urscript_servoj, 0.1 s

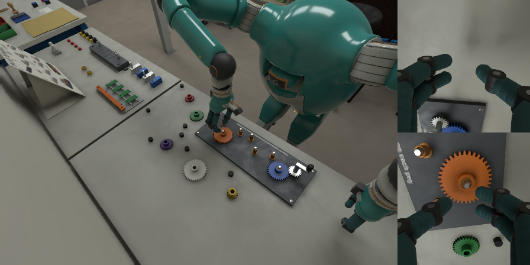R joints 141 50 -99 114 106 -70 85, 434 -27 65, 5 0 -100, 100 6 5, 27, tips 0 -22 145, 12 21 147, -12 21 146. L joints 142 112 -113 118 -77 86 38, 401 414 72, -6 0 -100, 99 11 -6, 27, tips 0 23 146, 12 -21 147, -12 -22 147. Torso joints 352. Base. Camera 747 326 639, -32 -52 -79, -77 62 -10
servoj([2.4555, 0.8668, -1.7350, 1.9823, 1.8534, -1.2218, 1.4796]) # right
rq_move(201) # right
set_thumb([0.000, -0.022, 0.145]) # right
set_index([0.012, 0.021, 0.147]) # right
set_middle([-0.012, 0.021, 0.146]) # right
servoj([2.4817, 1.9467, -1.9806, 2.0517, -1.3373, 1.5013, 0.6549]) # left
rq_move(199) # left
set_thumb([0.000, 0.023, 0.146]) # left
set_index([0.012, -0.021, 0.147]) # left
set_middle([-0.012, -0.022, 0.147]) # left
set_torso([0.352])
set_base([0.000, 0.000, 0.0000])

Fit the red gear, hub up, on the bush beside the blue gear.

servoj([2.4647, 1.0090, -1.7552, 2.0856, 1.8460, -1.2279, 1.4301]) # right
rq_move(202) # right
servoj([2.4804, 1.9457, -1.9817, 2.0521, -1.3381, 1.4998, 0.6555]) # left
set_index([0.012, -0.022, 0.147]) # left
set_middle([-0.012, -0.023, 0.147]) # left
set_base([0.000, 0.000, 0.0001])
